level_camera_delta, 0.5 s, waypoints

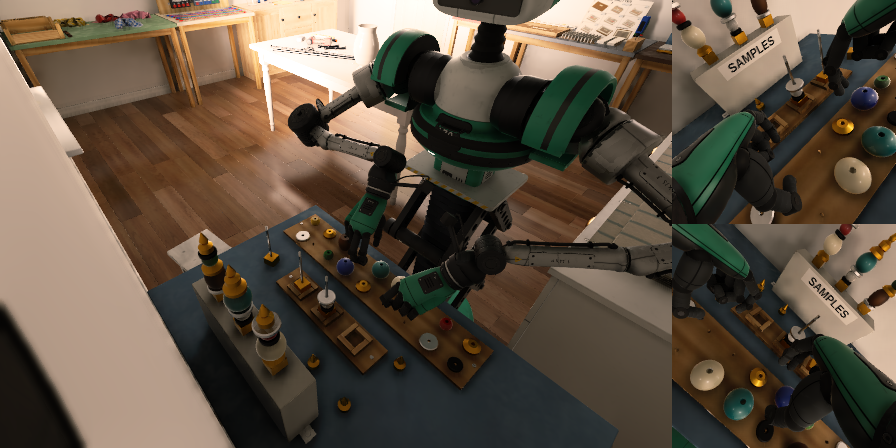R 82 594 586, 3 100 -3, -59 0 -81, 57, tips 15 11 124, 24 83 125, 6 83 125, -10 40 66, -22 39 59. L 152 624 460, -12 96 25, 94 3 33, 30, tips 16 -16 107, 16 -78 107, 6 -44 74, -10 -40 66, -22 -39 59. Base. Camera 702, 0 66 76, 100 -1 0

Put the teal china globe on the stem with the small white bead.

R535536507503496503501t500500500i500500500r500500500l501500499 L500500500500500500499t500500499i500500500m500500500r500500500l500500500 B500500500
